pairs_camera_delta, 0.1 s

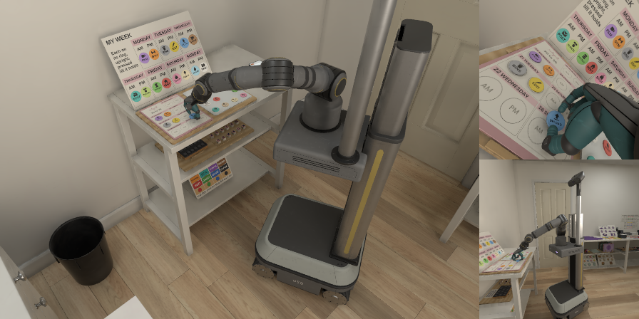R -185 -170 1426, 1 74 68, -62 -52 58, 15, tips 14 19 91, 15 57 92, 5 37 54. Base. Camera 877, -1 -73 -68

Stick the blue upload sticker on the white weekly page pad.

position x=-40 y=+42 z=-38 rotation rx=+0.2 ry=+3.7 rz=+4.1 grip=-15 thumb thumb_x=+0 thumb_y=+2 thumb_z=-1 index index_x=+0 index_y=-4 index_z=-1 middle middle_x=+0 middle_y=+0 middle_z=+0 | base forward=+0 left=+0 turn_left=+0.0
